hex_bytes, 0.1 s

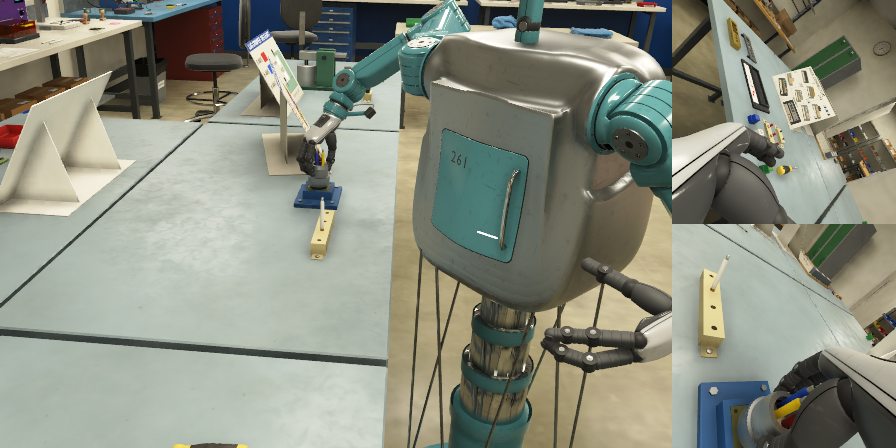R -31 536 1541, 0 100 0, -79 0 -61, 40, tips 14 19 124, 24 74 126, 6 74 125. L 279 370 625, -82 -5 57, 54 -38 75, 96, tips 15 12 123, 21 -106 124, 4 -106 125. Base. Camera 619, 1 41 91, 100 -2 0

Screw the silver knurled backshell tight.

7F28038008057E5A22BD8800800800800800800800800800800800800800800800000800800800800800800800800800800800800
